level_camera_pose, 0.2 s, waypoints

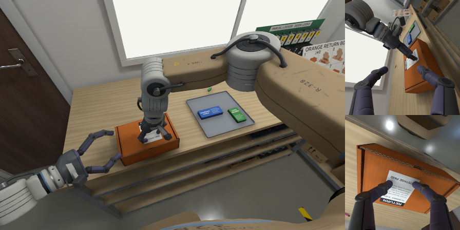R -80 503 339, -14 98 17, -77 0 -64, 43, tips 0 -30 146, 0 30 146. L -187 419 244, 65 25 71, 18 87 -47, 65, tips 0 41 146, 0 -41 147. Base. Head -17 48. Camera 1414, 0 75 67, 100 0 0
R480626335486598517423500436043t500500500i500500500 L453605311565525571518587453065t500500500i500500500 B500500500 E500500

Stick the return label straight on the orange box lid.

R481625334486598517423500436065t500488500i500512500 L453605311565525571518586453066 B500501500 E505503
